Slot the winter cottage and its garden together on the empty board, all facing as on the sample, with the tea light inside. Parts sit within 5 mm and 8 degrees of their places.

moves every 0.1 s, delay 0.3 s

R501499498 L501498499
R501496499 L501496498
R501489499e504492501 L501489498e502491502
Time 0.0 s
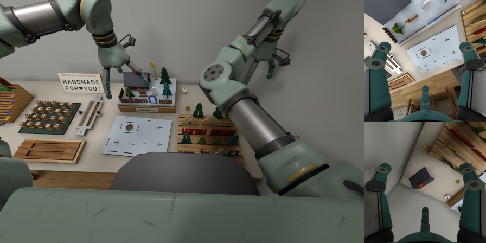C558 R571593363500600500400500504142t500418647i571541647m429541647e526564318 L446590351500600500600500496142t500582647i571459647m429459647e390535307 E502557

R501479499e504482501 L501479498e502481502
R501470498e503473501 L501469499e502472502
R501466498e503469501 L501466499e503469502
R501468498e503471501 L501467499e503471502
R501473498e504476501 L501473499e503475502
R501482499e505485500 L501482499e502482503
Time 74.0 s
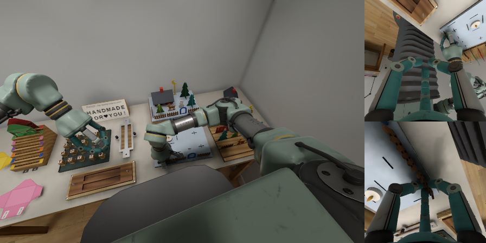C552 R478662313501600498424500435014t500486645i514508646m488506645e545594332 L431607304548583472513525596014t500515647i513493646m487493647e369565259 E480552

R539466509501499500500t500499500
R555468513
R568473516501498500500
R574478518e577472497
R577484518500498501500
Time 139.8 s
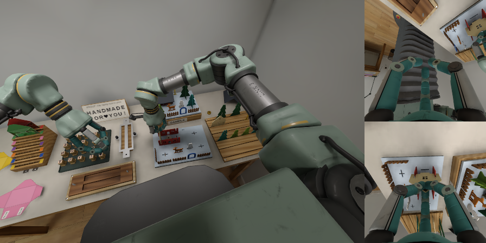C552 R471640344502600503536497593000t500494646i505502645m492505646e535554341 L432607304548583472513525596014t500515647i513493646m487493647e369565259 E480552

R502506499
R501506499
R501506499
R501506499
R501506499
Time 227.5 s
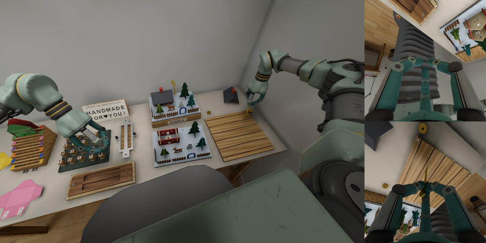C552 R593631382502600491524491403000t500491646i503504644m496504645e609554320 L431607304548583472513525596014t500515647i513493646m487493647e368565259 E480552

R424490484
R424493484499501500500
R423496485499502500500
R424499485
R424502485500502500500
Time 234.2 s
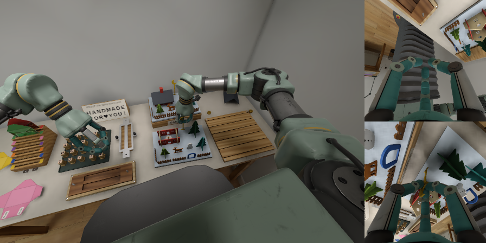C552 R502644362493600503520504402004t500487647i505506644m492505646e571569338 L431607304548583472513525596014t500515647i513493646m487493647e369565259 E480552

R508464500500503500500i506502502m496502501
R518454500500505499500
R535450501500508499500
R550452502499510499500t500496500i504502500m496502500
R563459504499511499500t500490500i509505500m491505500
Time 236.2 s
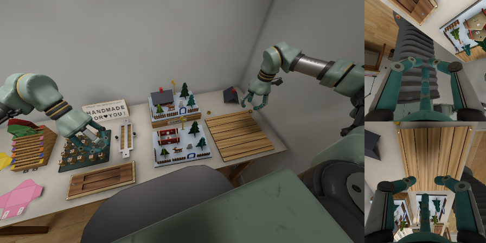C552 R587620368499600500469500405044t500470646i526515647m474515647e621552307 L431607304548583472513525596014t500515647i513493646m487493647e368565259 E480552

hold
R499499498
hold
hold
hold
hold
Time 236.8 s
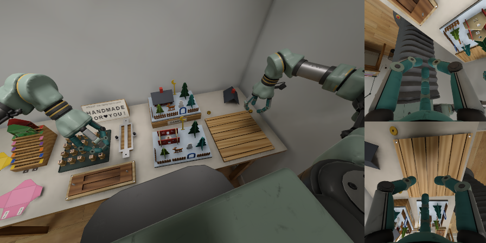C552 R592625368500600500466500406044t500470646i526515647m474515647e623554305 L431607304548583472513525596014t500515647i513493646m487493647e369565259 E480552

R497498499
hold
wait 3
B499498503
B498492513
B496483528
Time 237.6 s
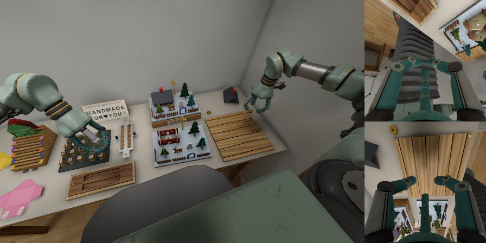C552 R591625368500600500466500406044t500470646i526515647m474515647e623554306 L431607304548583472513525596014t500515647i513493646m487493647e369565259 E480552

B495474544
B493467557
B492461567
B492456574
B492454578
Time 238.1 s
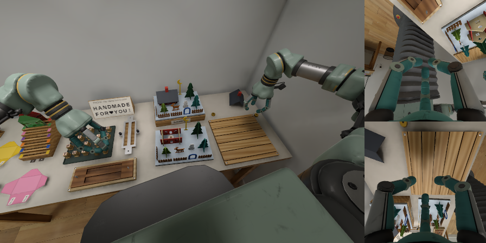C552 R592625368500600500466500406044t500470646i526515647m474515647e624554303 L432607304549583472513525596014t500515647i513493646m487493647e369565262 E480552

B492454578
B492457575
B493460569
B493466559
B494473546
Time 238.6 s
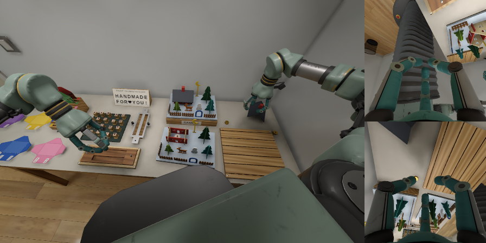C552 R591625368500600500466500406044t500470646i526515647m474515647e622554303 L431607304548583472513525596014t500515647i513493646m487493647e367565263 E480552

B496481532
B498490517
hold
hold
hold
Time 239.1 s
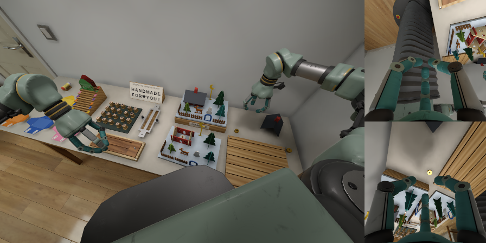C552 R590625368500600500466500406044t500470646i526515647m474515647e621554305 L430606304548583472512525596014t500515647i513493646m487493647e367565259 E480552

hold
hold
hold
hold
hold
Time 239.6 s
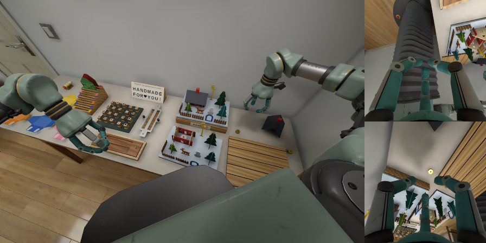C552 R591625368500600500466500406044t500470646i526515647m474515647e623554306 L431607304548583472513525596014t500515647i513493646m487493647e369565259 E480552

hold
R499491498
R501485498
R508482499500501500500
R518483499500503500500
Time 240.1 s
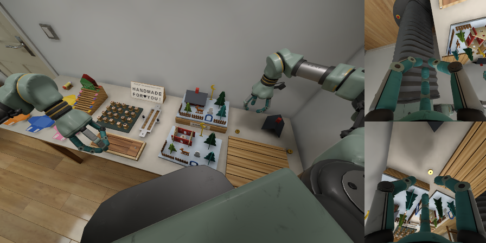C552 R591625368500600500466500406044t500470646i526515647m474515647e623554306 L431607304548583472513525596014t500515647i513493646m487493647e369565259 E480552

R534486500500505500500
R549490500500507500500
R561496500500509500500
R569502500500511500500
R572509501500512500500
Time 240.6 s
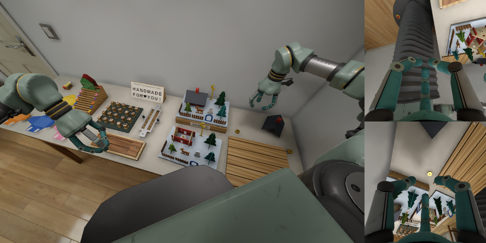C552 R598619368500600500463500407044t500470646i526515647m474515647e624552304 L431607304548583472513525596014t500515647i513493647m487493647e369565259 E480552

R571516501500512499500
R565525501501511499500
R556533500501510499500
R542538499501509499500
R528539499500507499500
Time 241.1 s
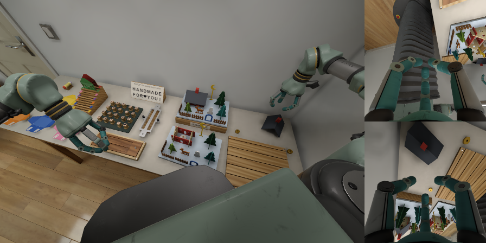C552 R626622369499600499449499414044t500470646i526515647m474515647e627553299 L431607304548583472513525596014t500515647i513493646m487493647e368565259 E480552

R514534499500505499500
R506526499
R501515499
hold
R499500498501500500500
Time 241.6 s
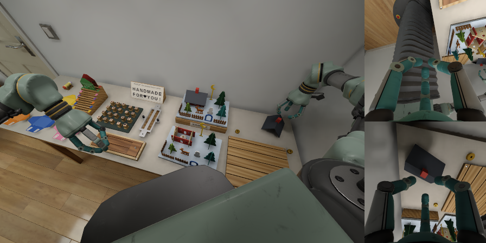C552 R640638369500600499440499420044t500470646i526515647m474515647e624558303 L431607304548583472513525596014t500515647i513493647m487493647e368565259 E480552

R499498498
hold
hold
R499506499
R500513500
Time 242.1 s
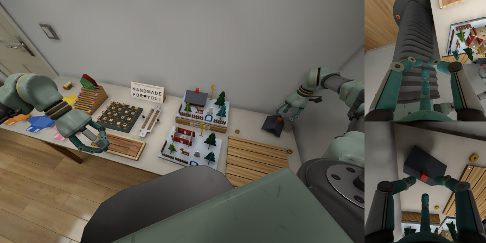C552 R641641369500600500439500420044t500470646i526515647m474515647e623560304 L431607304548583472513525596014t500515647i513493646m487493647e368565259 E480552

R500523501500500501500
R500527501500501501500t500503500i498498500m502499500
R500525499t500504499i495496498m505497498
R499519498t500503500i497498500m503499500
R499510498t500504500i496498500m503498500
Rm502499501
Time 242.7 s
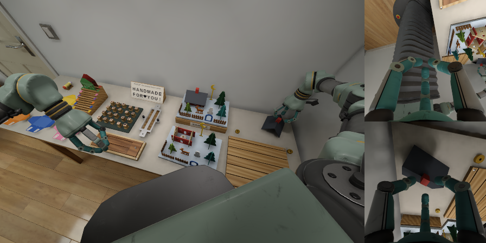C552 R641647370499600500439500421043t500470646i526515647m474515647e621563307 L431607304548583472513525596014t500515647i513493646m487493647e368565259 E480552

Rt500504500i496498500m503498500
Rt500504500i496498500m504498500
Rt500504500i496498500m504498500
Rt500504500i496498500m504498500
Rt500504500i496498500m504498500
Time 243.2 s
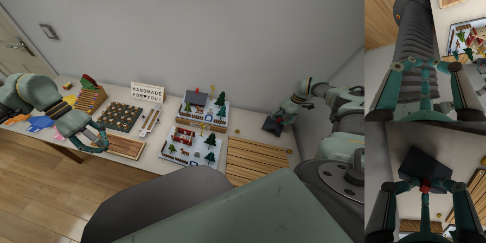C552 R641653370499600500439499421032t500476646i520512646m479512646e619567308 L431607304548583472513525596014t500515647i513493646m487493647e368565259 E480552

Rt500504500i496498500m504498500
Rt500504500i496497500m504497500
Rt500504500i501500500m499500500
Rt500503498i494497497m505497497
Rt500509495i486493492m513493492
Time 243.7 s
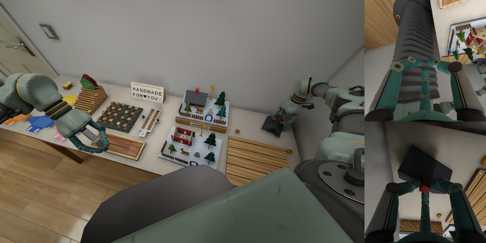C552 R641653370499600500439499421020t500482646i516509647m484510647e619567308 L431607304548583472513525596014t500515647i513493646m487493647e368565259 E480552

Rt500513493i479489488m521489488
R499497498t500513493i480489488m521489488
R499493498m520490488
R499487498m520491489
R499475499i480491488
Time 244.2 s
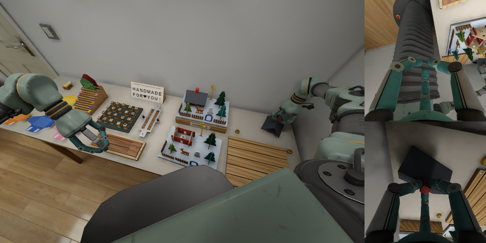C552 R641653370499600500439499421015t500486645i514507646m485507646e619567308 L431607304548583472513525596014t500515647i513493646m487493647e368565259 E480552

R499463498500499500500
R497448498500496500500
R494438497500492500500
R485434496500488500500
R475435494500484500500
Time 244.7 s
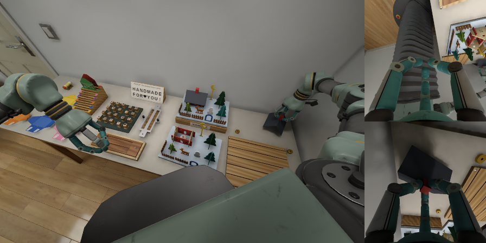C553 R641645370499600500439500421014t500486645i514507646m485507646e621563306 L431607304548583472513525596014t500515647i513493646m487493647e368565259 E480552

R463441492500482500500
R455447491500480500500
R448454490500479500500
R443460489500478500500i479492488m521492488
R439466488500477500500
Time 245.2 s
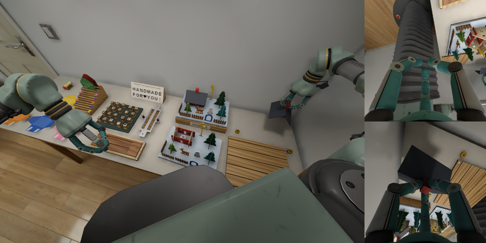C552 R634622369499600500453500412014t500486645i514507646m485507646e627553299 L431607304548583472513525596014t500515647i513493646m487493647e368565259 E480552

R436470488500476500500
R435474487499476500500e493492512 Le501501502
R433478487499475500500
R432481487499475500500
R432484487500474501500
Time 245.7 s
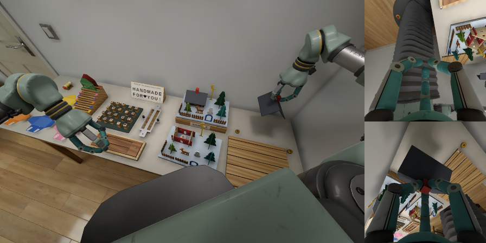C552 R609605365500600501487501401014t500486645i514507646m486508646e629550296 L431607304548583472513525596014t500515647i513493646m487493647e368565259 E480552

R432487487500474501500
R432489487500474501500
R431491487500474500500
R431493487500475500500
R430496487500475500500
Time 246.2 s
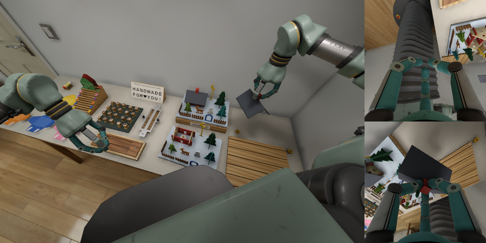C552 R581599360500600500523500403014t500486645i514507646m486508646e625547303 L431607304548583472513525596014t500515647i513493646m487493647e369565259 E480552

R430498486500475501500t500511494m522493488
R430500486500475501500
R431502486500475501500
R432505487500476500500t500511495i478493488e451497536
R432508487500477500500e449498534
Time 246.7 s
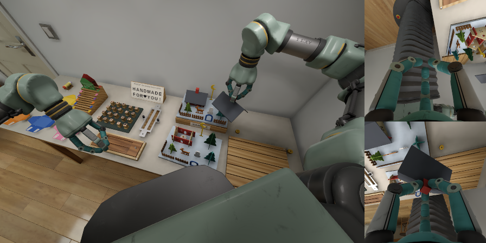C552 R556597356500600500553500415014t500486645i514507646m486508646e613545316 L431607304548583472513525596014t500515647i513493646m487493647e369565259 E480552

R433512487500478500500
R433516487500478501500
R436523488500479501500
R441529488500480500500
R452535490500483500500
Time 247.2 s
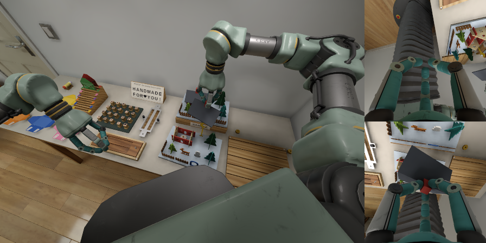C552 R525601351500600500580500441014t500487645i514508646m486508646e595544330 L431607304548583472513525596014t500515647i513493646m487493647e369565259 E480552

R465540492500486500500
R480547495500490501500
R491552498
R499551499
R501544499
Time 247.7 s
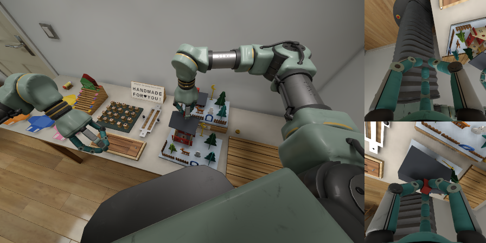C553 R504614347501600499593499463014t500487645i514508646m486508646e575551339 L432607304548583472513525596014t500515647i513493646m487493647e369565259 E480552

R501531499
R500519499t500509495i477493487m522493488
R500510499
R501507499
hold
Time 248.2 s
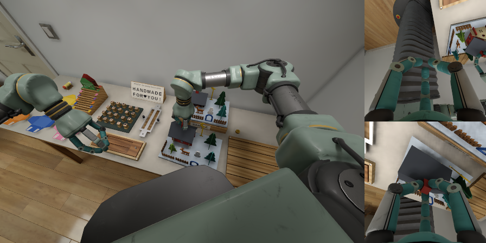C553 R502633347500600499594500466014t500487645i514508646m486509646e571562339 L431607304548583472513525596014t500515647i513493646m487493647e369565259 E480552

hold
hold
hold
hold
hold
R501499499
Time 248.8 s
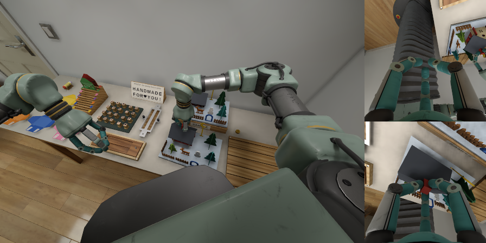C552 R502636347500600500594500466014t500487645i514508646m486509646e571565339 L431607304548583472513525596014t500515647i513493646m487493647e369565259 E480552

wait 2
R501500499500500499500
R501502499500500497500
R501504500499500496500t500508496m522494488
R500505500
R501506499500500498500
R501506499
R501507498
R500506499
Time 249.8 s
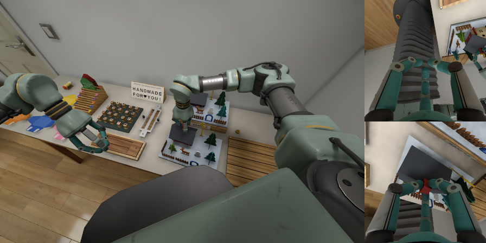C552 R503637347503600499594497466015t500487645i514508646m486509646e570565339 L431607304548583472513525596014t500515647i513493647m487493647e369565259 E480552

R500506499
R500504499
hold
R501500499500500500500
hold
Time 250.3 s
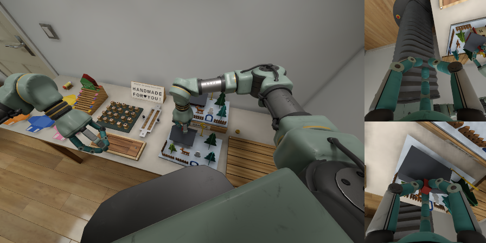C552 R503640347504600499594496466015t500487645i514508646m486509646e569567339 L431607304548583472513525596014t500515647i513493646m487493647e369565259 E480552

hold
hold
R500500499t500506497i480492488m519492489
Rt500503499i490497496m510497496
R500500499t500499500i500501500m500501500
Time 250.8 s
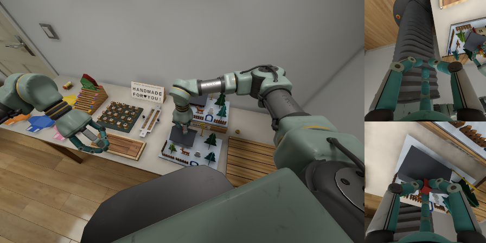C552 R503641347504600499594496466015t500487645i514508646m486509646e569567339 L431607304548583472513525596014t500515647i513493646m487493647e369565259 E480552

Rt500499500i501501500m499501500
R501500499t500497500i502502500m498502500
Rt500496500i502502500m497502500
Rt500490501i508505500m491505500
R501497499t500488501i510506500m491505500
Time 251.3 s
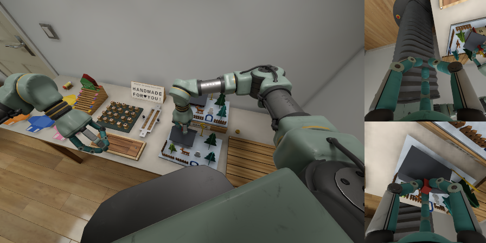C552 R503641347504600499594496466018t500485645i516509647m484509646e569567339 L431607304548583472513525596014t500515647i513493646m487493647e369565259 E480552

R501491499t500488501i508504500
R501481499t500489501
R501464498t500496500
R502449494t500500501
R507439485t500502500
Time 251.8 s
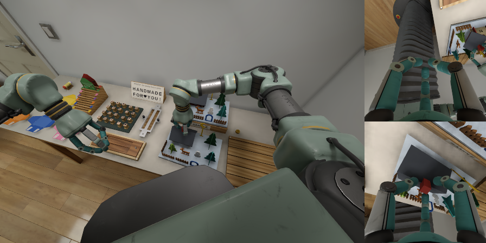C552 R503641347504600499594496466040t500473646i525515647m475514646e569567339 L431607304548583472513525596014t500515647i513493646m487493647e369565259 E480552

R512437475
R519443462
R522453453
R524468451
R522480455
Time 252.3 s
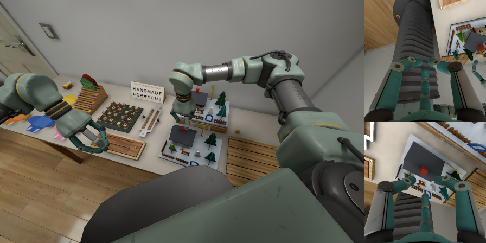C553 R504622344504600500594496466044t500470647i526515647m474515646e572555339 L431607304548583472513525596014t500515647i513493646m487493647e369565259 E480552

R517490466
R511496477
R506498488
hold
R501499498
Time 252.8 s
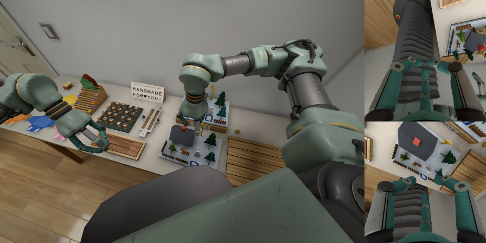C552 R513609326504600500594496466044t500470646i526515647m474515646e580549338 L431607304548583472513525596014t500515647i513493646m487493647e369565259 E480552

hold
hold
hold
hold
hold
